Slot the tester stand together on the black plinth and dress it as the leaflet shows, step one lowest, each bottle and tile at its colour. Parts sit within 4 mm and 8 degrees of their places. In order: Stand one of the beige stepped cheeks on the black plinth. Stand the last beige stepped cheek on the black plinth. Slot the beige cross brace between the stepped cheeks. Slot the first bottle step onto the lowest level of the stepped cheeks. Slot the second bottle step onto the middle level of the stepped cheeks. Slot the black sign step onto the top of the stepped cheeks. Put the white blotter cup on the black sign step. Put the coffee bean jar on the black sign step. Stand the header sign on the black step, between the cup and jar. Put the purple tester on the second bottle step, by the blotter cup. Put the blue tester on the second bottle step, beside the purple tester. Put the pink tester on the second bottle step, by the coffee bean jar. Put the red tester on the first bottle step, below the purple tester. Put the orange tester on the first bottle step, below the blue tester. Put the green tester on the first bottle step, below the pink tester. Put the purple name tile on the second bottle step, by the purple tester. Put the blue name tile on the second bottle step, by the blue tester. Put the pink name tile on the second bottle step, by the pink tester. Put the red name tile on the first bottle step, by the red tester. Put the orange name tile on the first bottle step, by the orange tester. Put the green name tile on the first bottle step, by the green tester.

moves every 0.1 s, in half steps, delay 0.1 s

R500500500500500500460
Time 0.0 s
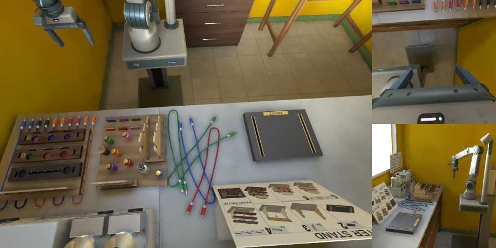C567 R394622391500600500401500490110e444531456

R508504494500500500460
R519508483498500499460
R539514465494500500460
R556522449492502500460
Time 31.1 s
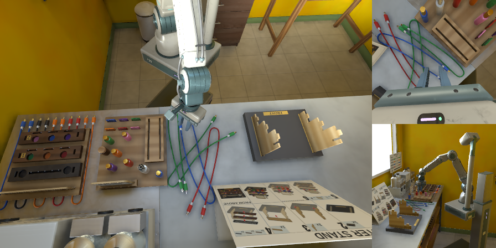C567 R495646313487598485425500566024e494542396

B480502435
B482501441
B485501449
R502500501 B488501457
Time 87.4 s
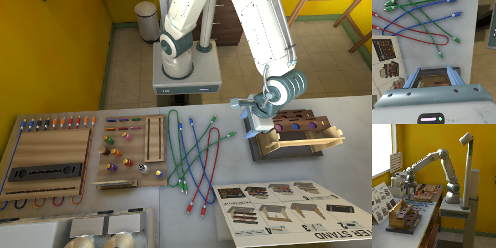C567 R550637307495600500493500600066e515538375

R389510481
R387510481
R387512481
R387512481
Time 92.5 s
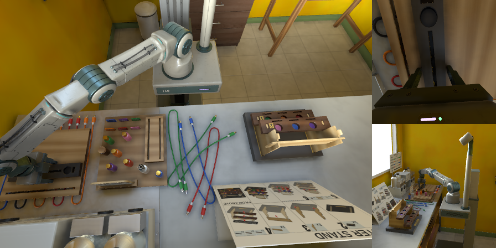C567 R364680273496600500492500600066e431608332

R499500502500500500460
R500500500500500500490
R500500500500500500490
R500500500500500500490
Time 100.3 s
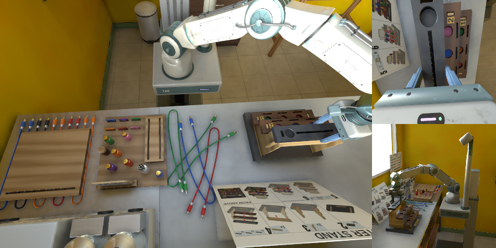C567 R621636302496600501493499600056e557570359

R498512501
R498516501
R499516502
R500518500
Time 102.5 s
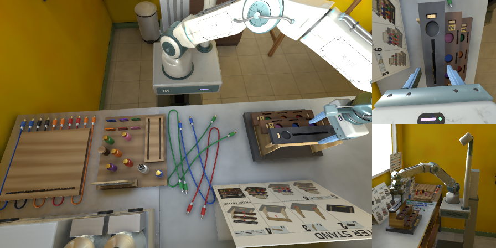C567 R613632301495600499485500599066e549561362

R384500484496468505500
R384500484496468505474
R382504483497468503500
R384506484497468503500
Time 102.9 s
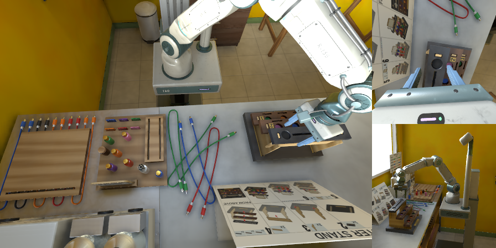C567 R589632298493600495463502593048e535549366

R384508484496468505500
R386508483496468505500
R386510483497468503500
R385510482497468503500
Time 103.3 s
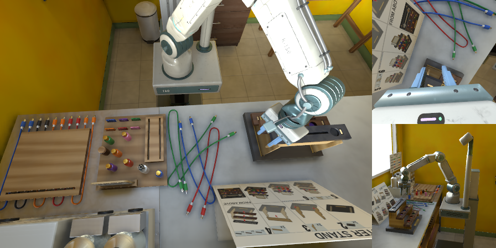C567 R565634295493599491442504582040e522542369

R385512482496468505500
R386512483496468505500
R387514481495468503500
R387514481495470503500
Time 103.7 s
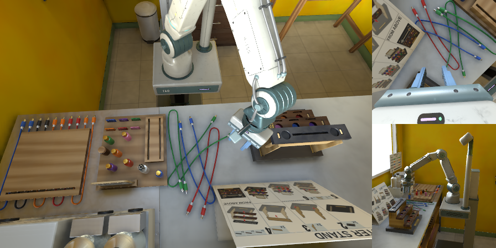C567 R541637291493599486425504566040e512538371

R387516481496470505500
R387516481496468505500
R386516483497468503500
R385514482497468503500
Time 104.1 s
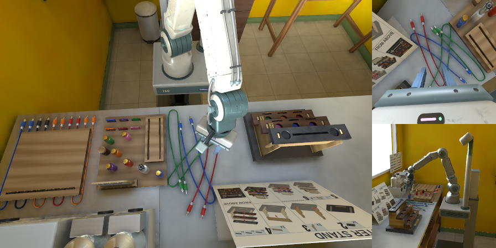C567 R517640287495598482412504547040e504537371

R387514481496468505500
R387516481496468505500
R387516481497468503500
R386516483495468503500
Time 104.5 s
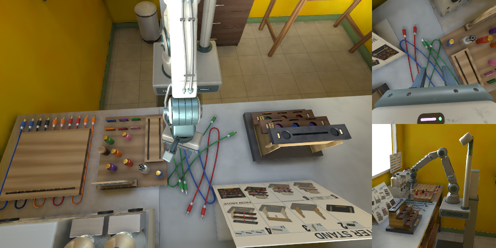C567 R494643283497598479403503525040e496537368

R386516483495468505500
R391516482496468505500
R401518482497470503500
R417524485497474503500
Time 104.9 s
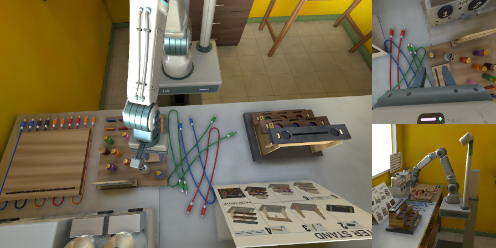C567 R471647279500597476400501503040e486539363

R447528489497484503500
R477530492
R495520496
R498508499
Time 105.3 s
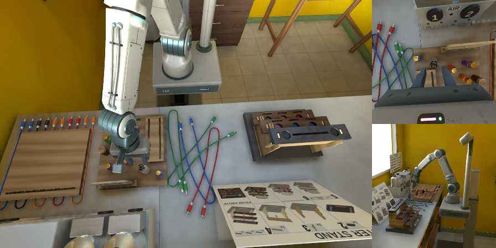C567 R461653277502597474400500493040e481542359

hold
hold
hold
hold
R501512498
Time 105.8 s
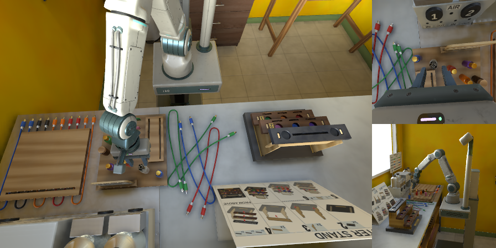C567 R461653277501597474400499493040e481542359

R502528494501500498500
R502548492
R503560490
R502562492
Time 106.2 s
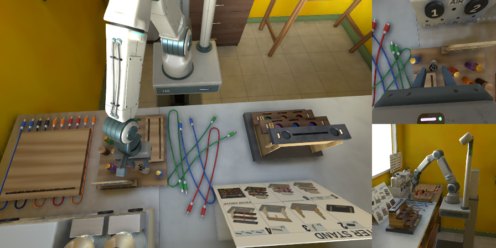C567 R461662276502597474400500493040e479545353

R502556494
R499544496
R501530496
R501516496
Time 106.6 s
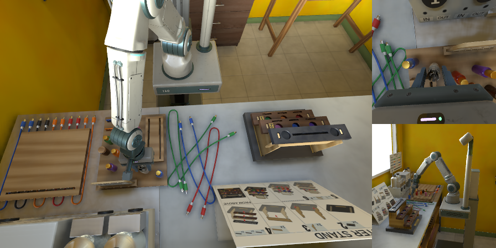C567 R462671275502597474400500493040e477550347

hold
hold
R499498502500500500460
hold
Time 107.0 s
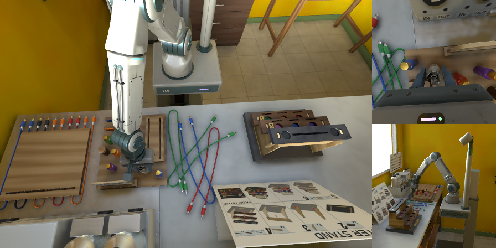C567 R462672274502597474400500493029e477550347

R500500500
hold
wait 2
R500482500
R503462503
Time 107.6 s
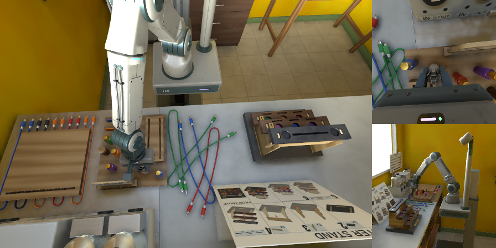C567 R462671274502597474400500493029e477550347

R519438507
R536424512
R558422516
R576430519
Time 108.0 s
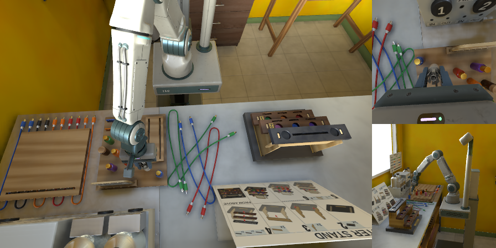C567 R468657277502597474400500493029e484543357

R593446518
R603458517
R608466516
R610468516
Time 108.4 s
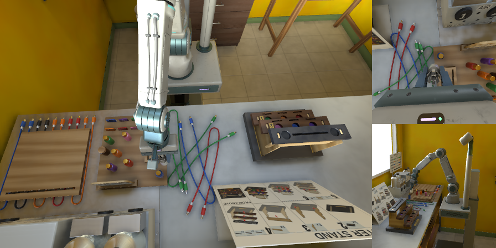C567 R489647280502597474400500493029e493538366

R607468518
R608466516
R608468516
R608468516
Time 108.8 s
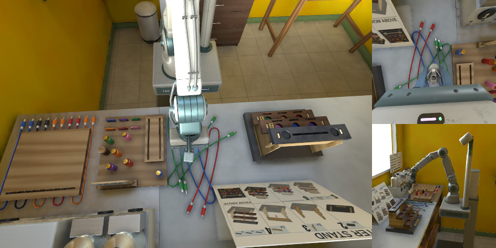C567 R512640284502597474400500493029e500536372

R608468516
R608466516
R608466516
R608468516
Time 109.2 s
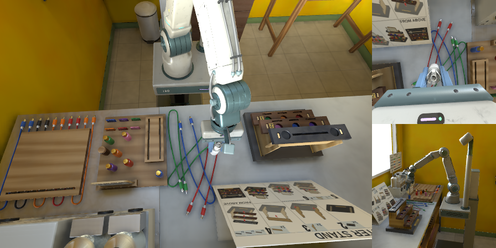C567 R534633287501597475400500493029e505536375

R608470516
R610472516
R610476516
R609478518
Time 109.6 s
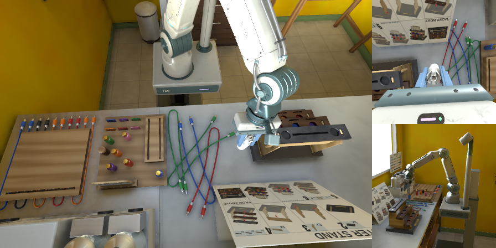C567 R557627291501597475400500493029e512537374

R609484518
R610486516
R612492517
R614494517
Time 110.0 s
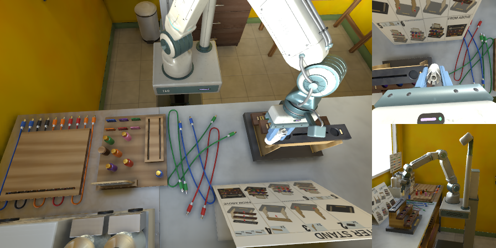C567 R580625294501597475400499493029e522541370

R613494519
R612494517
R612494517
R612494517
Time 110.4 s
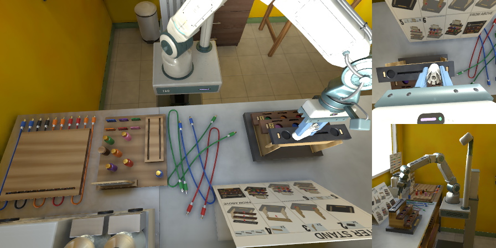C567 R603623298501597475400499493029e535549366

R613494519
R611496519
R601496516
R589498515
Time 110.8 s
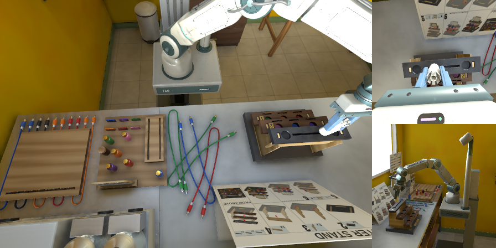C567 R626622301501597475400499493029e551562363

R566504510
R544514506
R524520503
R510522501
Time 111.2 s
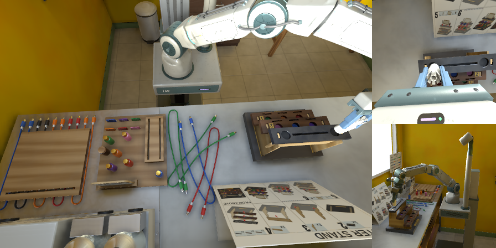C567 R637625303501597475400499493029e559571362

R502514501
hold
hold
hold
hold
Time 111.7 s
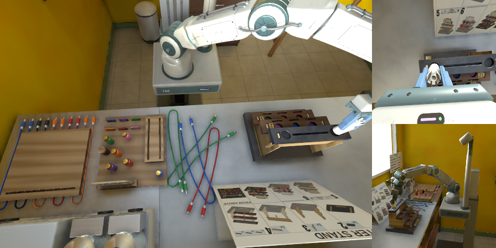C567 R637627303501597475400500493029e560572362

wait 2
R500508500
R500514500
R498516499
R498512499
R498514499
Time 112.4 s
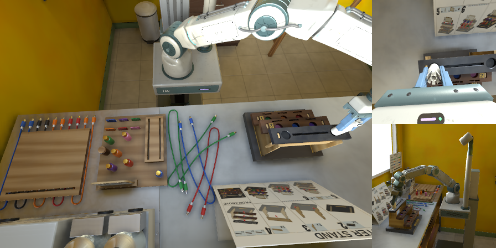C567 R637630303501597475400500493029e559572362

R500516500
hold
R500506500
hold
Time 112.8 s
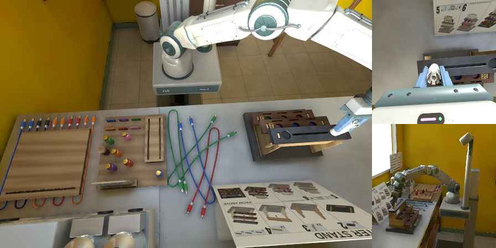C567 R637631303502597475400500493029e560571362

hold
R500506500500500500511
hold
hold
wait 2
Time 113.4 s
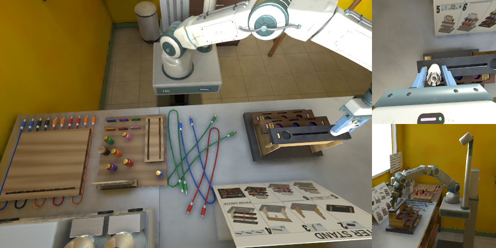C567 R637632303502597475400500493040e560572362

hold
R499480502
R498458506
R500432508
R495420511
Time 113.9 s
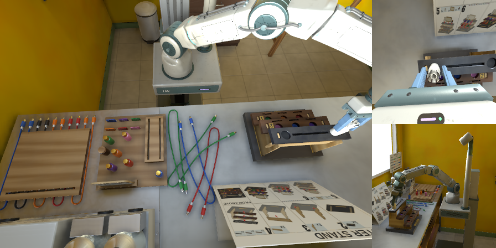C567 R637627304501597475400500493040e559571362

R469430506
R437452497
R406478488
R390502484
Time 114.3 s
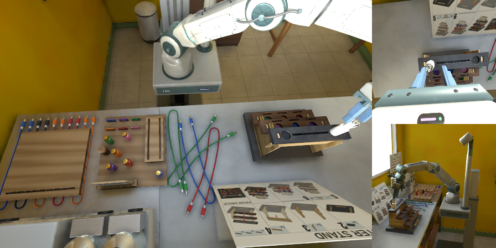C567 R628614304502597474400500493040e550559365

R384516484
R385520482
R385524482
R386530483
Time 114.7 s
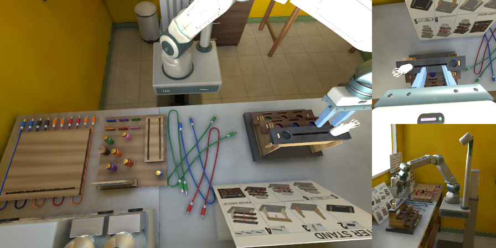C567 R605617301502597474400500493040e532546369

R386530483
R387530481
R387530481
R386532483
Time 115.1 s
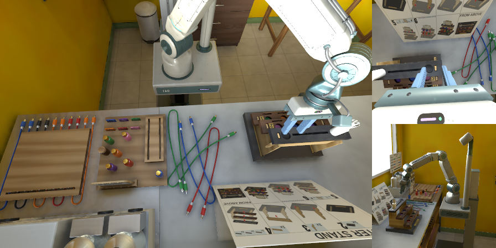C567 R581624297502597474400500493040e520540373

R388530483
R388530483
R386532483
R386532483
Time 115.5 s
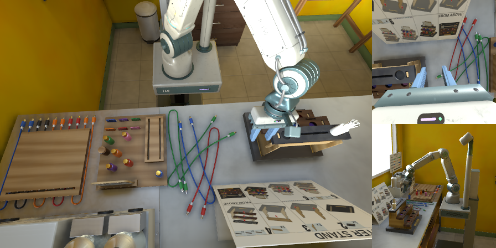C567 R558630293502597474400500493040e511536375

R387530481
R389530481
R387532481
R388530483
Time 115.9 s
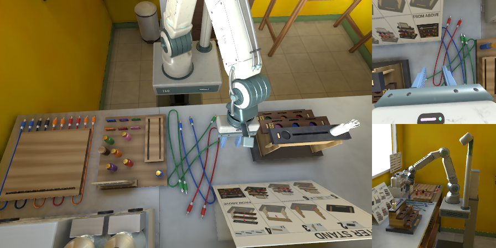C567 R534637289502597474400500493040e504535375

R388530485
R387528489
R384526492
R385524497
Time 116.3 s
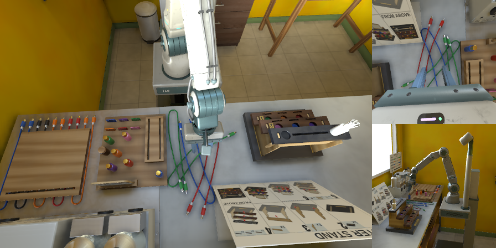C567 R511643287502597474400500493040e498536373

R385520503
R383518509
R383516511
R384516513
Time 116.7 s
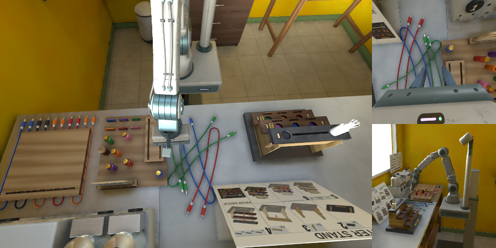C567 R486647287502597474400501493040e491536371

R385516516501500502500
R384516515
R384516513
R384516513
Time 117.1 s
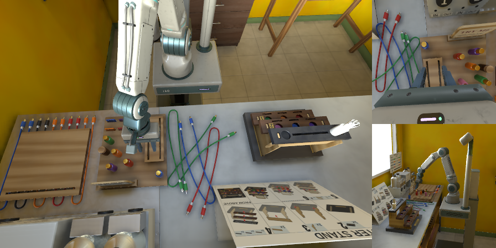C567 R462651290502597475400500493040e482537369

R384514513
R384514515
R384514515
R386516514
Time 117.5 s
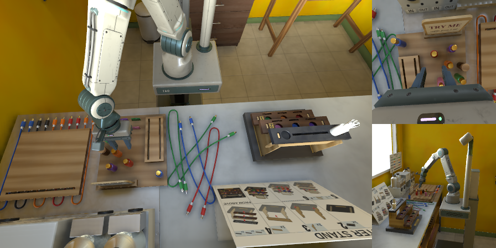C567 R438654293502597475400500493040e472541365

R395520512
R412522510
R445528503
R475532499
